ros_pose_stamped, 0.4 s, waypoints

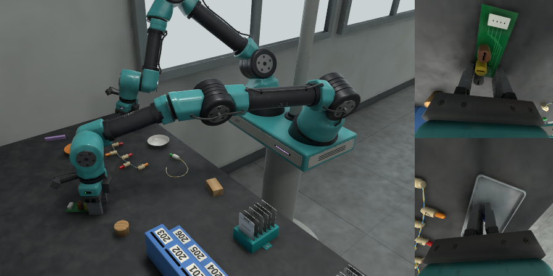R 593 -370 21, 14 -19 -97, -79 -62 1, 9. L 853 84 13, 1 0 -100, -55 -84 0, 39. Camera 995 898 693, -47 -72 -51, -84 54 0
right_pose: {position: {x: 0.5934, y: -0.3704, z: 0.0211}, orientation: {x: 0.893, y: -0.434, z: 0.107, w: 0.055}}
right_gripper: {position: 0.0086}
left_pose: {position: {x: 0.8531, y: 0.0838, z: 0.0132}, orientation: {x: -0.958, y: 0.287, z: -0.003, w: 0.000}}
left_gripper: {position: 0.0388}

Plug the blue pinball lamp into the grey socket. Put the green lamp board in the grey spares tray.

right_pose: {position: {x: 0.5935, y: -0.3703, z: 0.0213}, orientation: {x: 0.893, y: -0.434, z: 0.107, w: 0.055}}
right_gripper: {position: 0.0058}
left_pose: {position: {x: 0.8473, y: 0.0847, z: 0.0137}, orientation: {x: -0.958, y: 0.287, z: -0.003, w: 0.000}}
left_gripper: {position: 0.0002}
